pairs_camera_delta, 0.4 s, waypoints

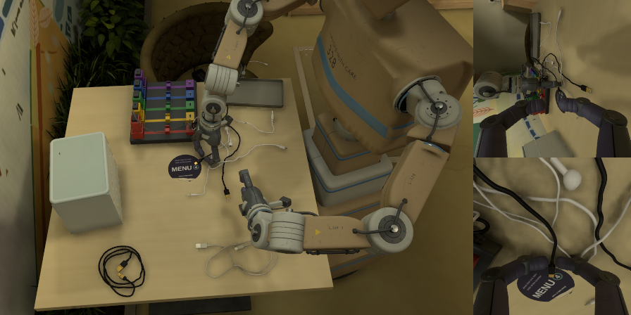R -100 3 1366, -17 67 72, 63 64 -44, 8, tips 0 -13 130, 0 12 131. L 15 68 1166, -24 -43 87, 12 88 47, 16, tips 0 17 130, 0 -16 130. Base. Camera 1124, 1 -57 -82

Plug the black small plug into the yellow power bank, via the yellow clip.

R: position x=+0 y=+1 z=+2 rotation rx=+0.4 ry=-0.4 rz=-0.3 grip=+1 thumb thumb_x=+0 thumb_y=+0 thumb_z=+0 index index_x=+0 index_y=+1 index_z=+0 | L: position x=+0 y=+0 z=+0 rotation rx=-0.6 ry=-0.3 rz=+0.1 grip=+1 thumb thumb_x=+0 thumb_y=+0 thumb_z=+0 index index_x=+0 index_y=-1 index_z=+0 | base forward=+0 left=+0 turn_left=+0.0
